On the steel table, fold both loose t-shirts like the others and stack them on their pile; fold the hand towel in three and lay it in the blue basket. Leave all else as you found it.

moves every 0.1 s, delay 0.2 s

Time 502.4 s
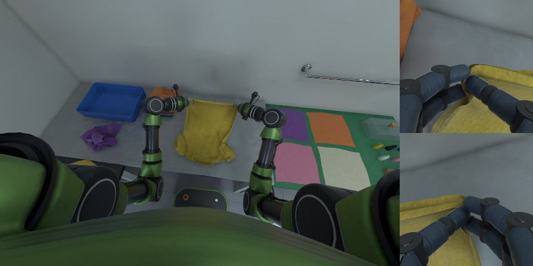C561 R550650367497570572596522482000t500494646i512505648m488503648e552657250 L478649377524570567597478488000t500507643i512495645m488494645e442656267 E505562

R492499484 L492500482 B513497498
R492499484 L492499482500499500500 B513497498
R492499484 L492499482 B513497498
R492499484 L492499484 B513496498
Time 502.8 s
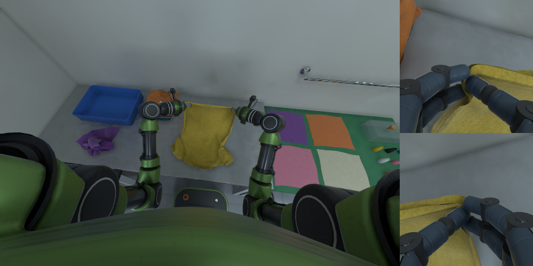C561 R547650361497570571596522483000t500494646i512505648m488503648e551657245 L475650371524570567597478488000t500507643i512495645m488494645e441657261 E505562

R493500485500499500500 L493500484 B512497498
R493500486 L493499485 B511497498
R493500486 L493500485 B511497498
R493499486 L493499485 B511497499
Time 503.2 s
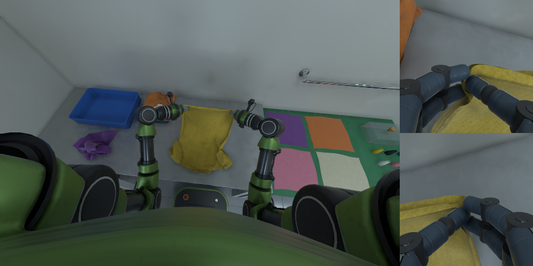C561 R544650356496570571596522484000t500494646i512505648m488503648e550657240 L472650366524570567597478489000t500507643i512495645m488494645e440657255 E505562

R494499487 L494500486500499500500 B510497499
R494499488 L494499487 B509498499
R495499489 L494499488 B509498498
R495500489 L494499488 B509498499
